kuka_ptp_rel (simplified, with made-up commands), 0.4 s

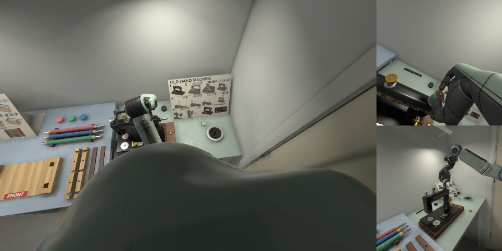R joints -6 7 123 -15 -95 23, 578 16 295, 2 3 -100, 92 -38 1, 13, tips 22 33 129, 24 77 131, 8 54 78, -13 51 69. Torso joints 821. Base. Camera 90 -23 982, 43 -17 -89, -36 -93 0

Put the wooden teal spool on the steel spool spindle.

PTP_REL {A1 -0.17, A2 0.00, A3 -0.18, A4 -0.38, A5 0.02, A6 0.54}
GRIP(11.6)
SET_thumb({thumb_x 0.0, thumb_y -2.3, thumb_z 1.8})
SET_index({index_x -0.7, index_y 2.8, index_z 1.4})
